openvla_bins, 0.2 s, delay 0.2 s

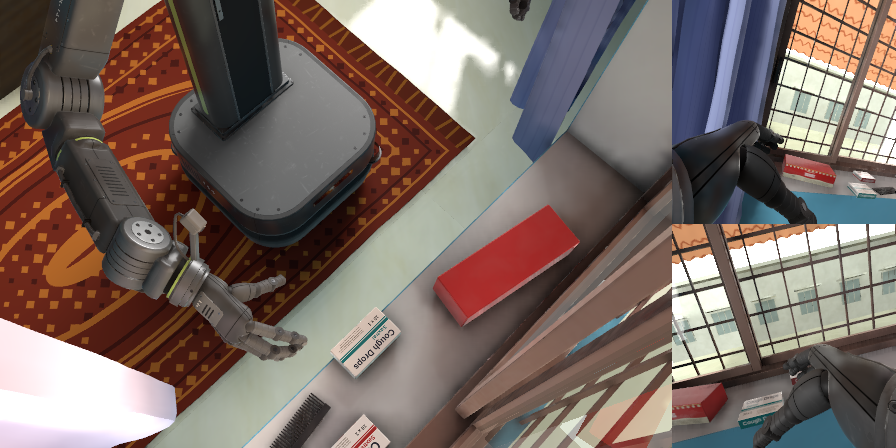R -62 111 920, 84 3 54, 30 80 -52, 79, tips 13 -6 104, 18 85 105, 3 85 105, -10 86 102, -23 85 88. L 202 -308 988, -37 92 11, -82 -38 44, 81, tips 13 10 103, 18 -89 104, 3 -89 105, -11 -90 102, -24 -88 86. Camera 1004, 0 -37 -93

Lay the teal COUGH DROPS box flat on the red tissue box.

130 130 130 127 126 127 251 128 128 128 128 128 128 128 128 128 128 128 128 128 128 128 128 128 128 128 128 128 255 128 128 128 128 128 128 128 128 128 128 128 128 128 128 128
